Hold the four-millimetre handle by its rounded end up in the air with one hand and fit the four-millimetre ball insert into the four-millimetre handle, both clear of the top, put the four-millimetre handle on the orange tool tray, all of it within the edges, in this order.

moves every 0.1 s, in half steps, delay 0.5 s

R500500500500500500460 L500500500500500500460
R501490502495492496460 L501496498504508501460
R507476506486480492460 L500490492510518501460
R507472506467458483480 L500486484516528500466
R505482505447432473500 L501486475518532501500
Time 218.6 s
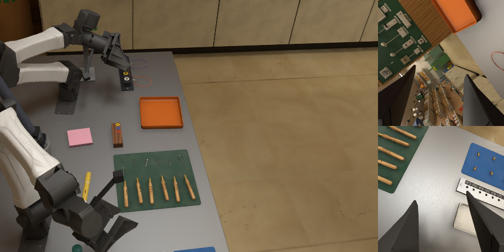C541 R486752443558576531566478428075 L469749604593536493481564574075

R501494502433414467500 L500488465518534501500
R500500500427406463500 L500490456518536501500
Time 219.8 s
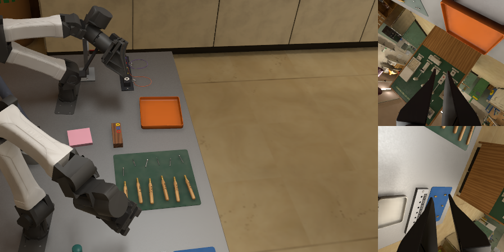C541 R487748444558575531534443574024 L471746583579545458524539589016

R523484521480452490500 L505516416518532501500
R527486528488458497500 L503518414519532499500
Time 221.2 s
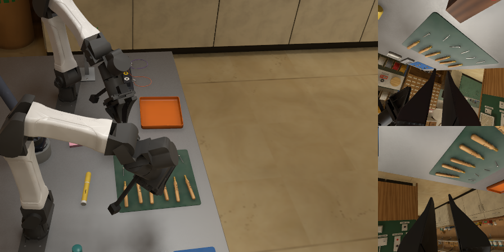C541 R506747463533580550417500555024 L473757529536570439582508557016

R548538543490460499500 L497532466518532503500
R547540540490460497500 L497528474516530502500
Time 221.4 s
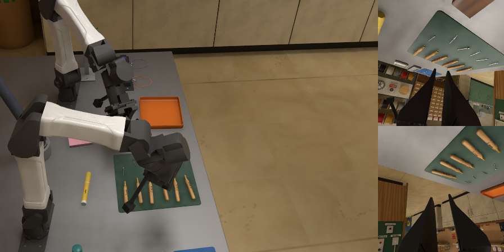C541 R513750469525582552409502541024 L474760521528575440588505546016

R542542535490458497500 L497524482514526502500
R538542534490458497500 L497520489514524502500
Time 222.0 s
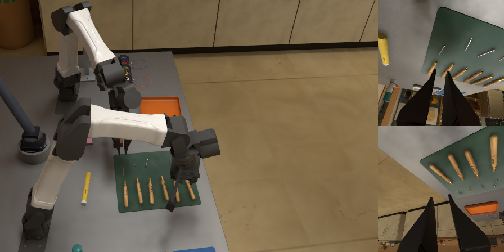C541 R526760481506586551400505502024 L474768512511584447598500520016

R505524505494476498500
R504516501496482499500
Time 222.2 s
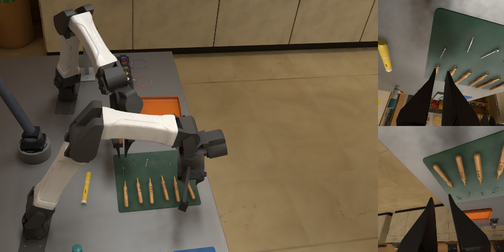C541 R529764483500587549401506489024 L474769511508586449599500515016

R500512500
R500506500498494499500
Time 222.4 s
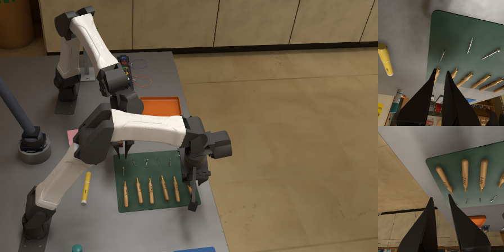C541 R530767485495589546402505479024 L474770511507586450599499513016

hold
hold
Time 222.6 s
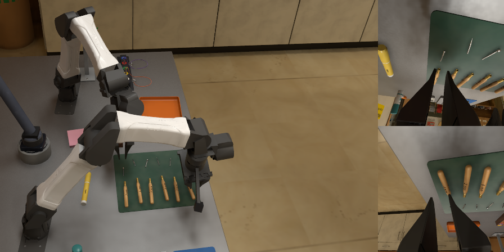C541 R530769485493589545404506473024 L474770511507586450599499513016

R499506498 L498504499
R497518503499498504500 L500518492499504502500
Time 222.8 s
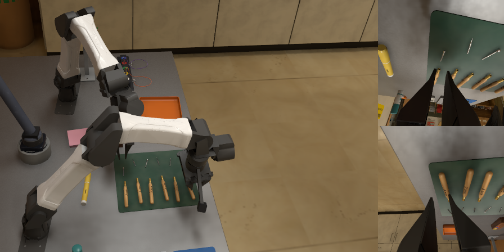C541 R531770485491589544405506469024 L474770511507586450599499513016

R497534512498496506500 L504532485499506502500
R499546512500494506500 L505544483500508500500
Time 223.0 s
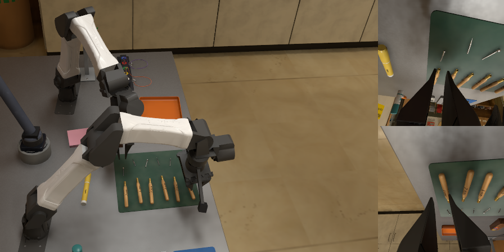C541 R531770485491589544405506468024 L474770511507586450599499513016

R501548511500494506500 L502544486498508499500
R500544506 L501540490
R501534502501496502500 L500530494
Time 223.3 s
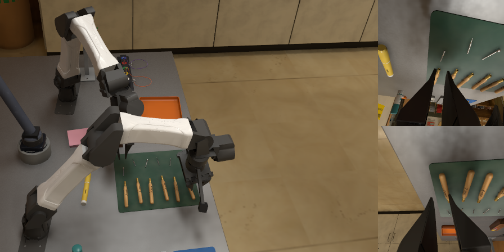C541 R530770485491589544405505468024 L474770511507587450599500513016

R501520502 L499518496
hold
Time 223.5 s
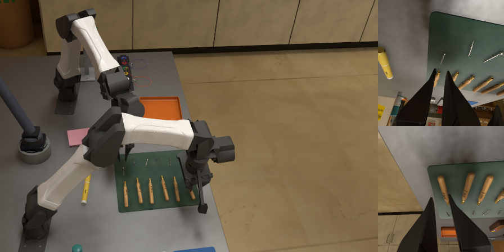C541 R530774486488589543406503467024 L474774510505587450599500511016

R501506502
hold
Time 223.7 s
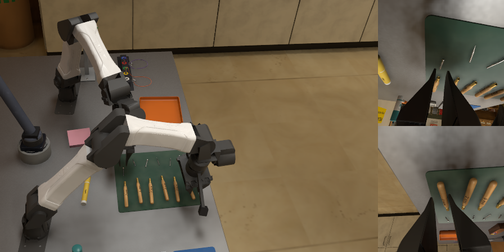C541 R530778487485589543406501466024 L474778509505586450600500509016

hold
L501508498
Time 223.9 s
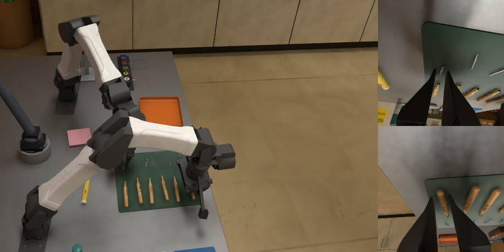C541 R530781487484589543406500465024 L474780509505586450600500509016

R501506502500500500476 L501510498498502499484
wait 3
L498510499502502501500
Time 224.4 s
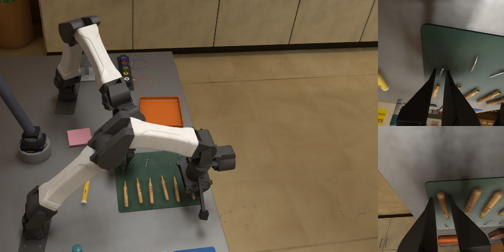C541 R530781487484589543406500465024 L474780509504586450600500509016

hold
R501502502501500498500 L499506502
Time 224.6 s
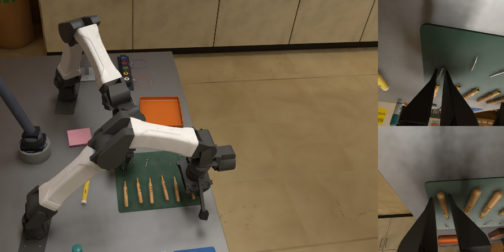C541 R530781487484589543406500465024 L474780508505586449600500509001

R495484503503500490500 L502484507501500504500
R485462502507500481500 L508458517500496508500
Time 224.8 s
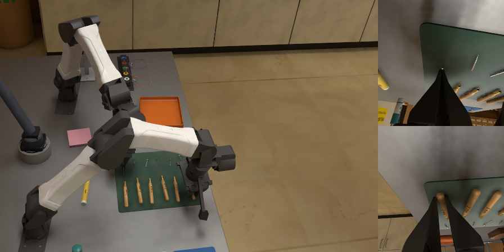C541 R530781487484589543406500465010 L474780508505586449600500509001

R469440508511500470500 L522434533499494512500
R454434514512502464500 L541424553496492513500
R441438519513502460500 L556426568496490513500
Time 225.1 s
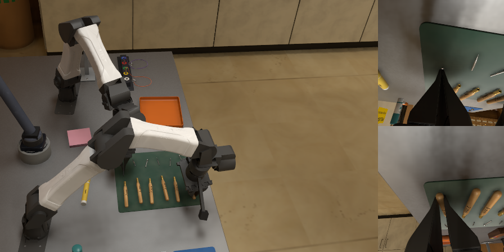C541 R530781487484589543406500465010 L474780508505586449600500509001

R434448519513502460500 L560436575496490513500
R431458522513502460500 L559448572498490514500
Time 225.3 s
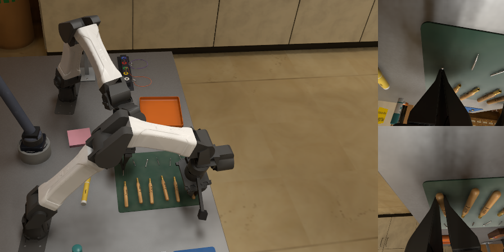C541 R529778487489589544407506465010 L475777509503586449599502510001

R433470525513502460500 L554460567496492513500
R440478529513502462500 L548472553496492513500
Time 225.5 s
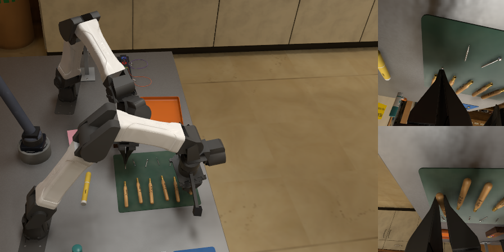C541 R524771489502588548408521466010 L480769515501586448599507514001

R448484529510504463500 L543480539496492513500
R461488527509504469500 L534488520498492514500
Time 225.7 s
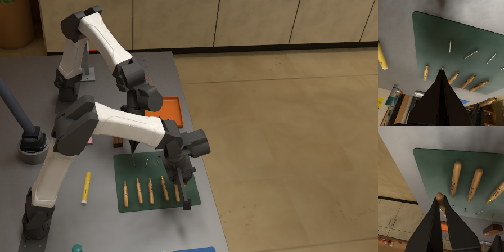C541 R519767490511585551411532467010 L484765520499585448598511516001

R475490522507502475500 L524494505499494512500
R485494517507502481500 L511498497
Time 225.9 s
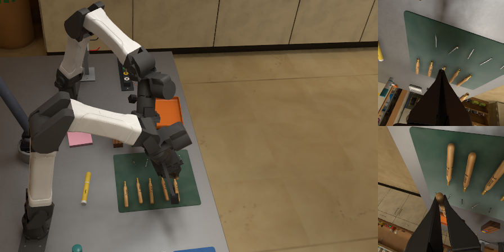C541 R513764492522581555416545469010 L490761527498585447597515519001

R492496512504502485500 L503500497499498504500
hold
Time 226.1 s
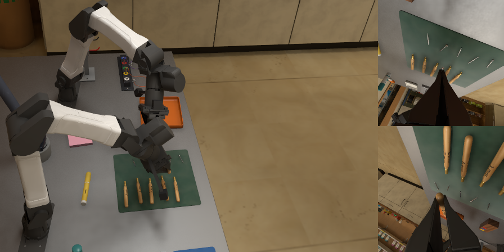C541 R508762495532575558422556471010 L494758531496584446596519522001

L499500498
hold
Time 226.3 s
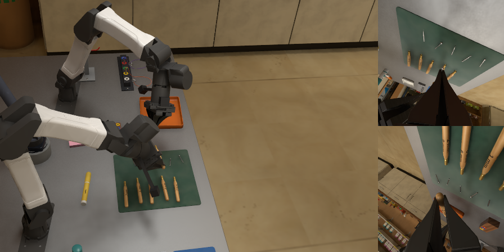C541 R505761498540570560428564473010 L497758531494584446594523524001

hold
hold
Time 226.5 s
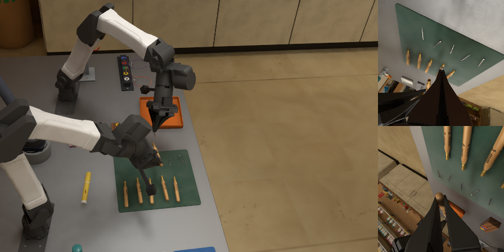C541 R504761499543567561430567475010 L497758531494584446594523525001

hold
hold
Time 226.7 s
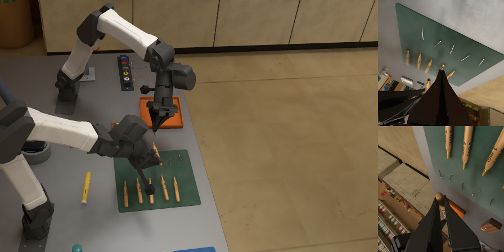C541 R504761499543567560431567474010 L497758531494584446594523525001

L489498489
L481498480
L480498476498500499500
L486496477
L495496482
L499498487501498498500
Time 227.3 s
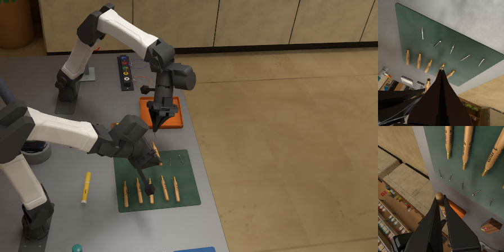C541 R504761499543567560431567474010 L497758531493584446594523524001

L503498488
L505500491
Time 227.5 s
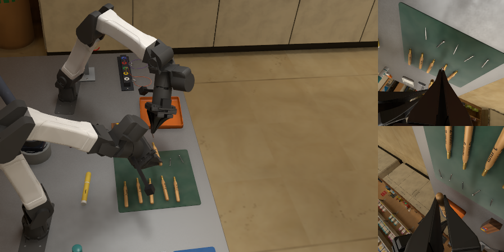C541 R504761499543567560431567474010 L495758529493583445594524524001

L504500493
hold
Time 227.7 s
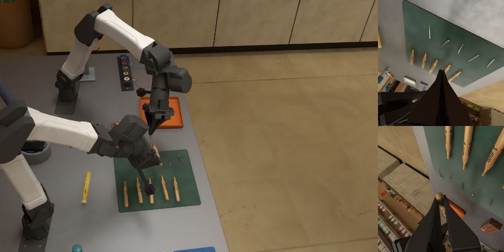C541 R504761499543567560431567474010 L494757527493583445594524524001

hold
hold
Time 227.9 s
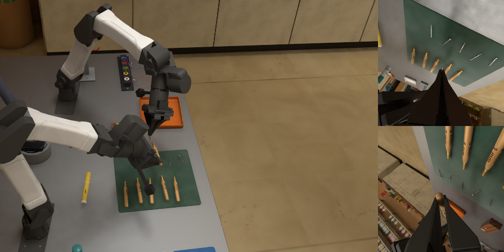C541 R504761499543567560431567474010 L494757526493583445594523524001

hold
hold
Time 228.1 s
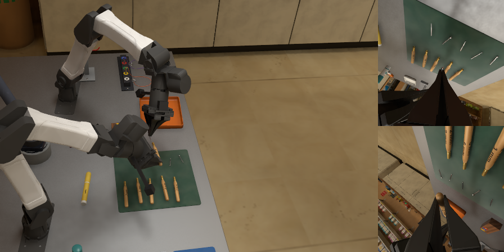C541 R504761499543567560431567474010 L494757525494583445594523524001

hold
L505502495
L508502492
L507500490502500501500
L504500487
L505500483498500499500
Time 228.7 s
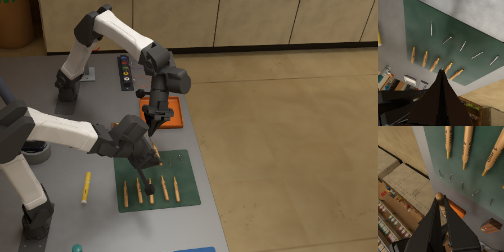C541 R504761499543567560431567474010 L494757525494583445594523524001

L506496477494500498500
L506496479
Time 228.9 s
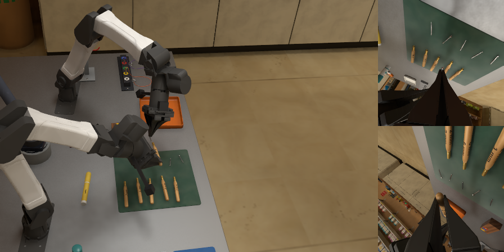C541 R504761499543567560431567474010 L495757524494583445594523524001

hold
hold
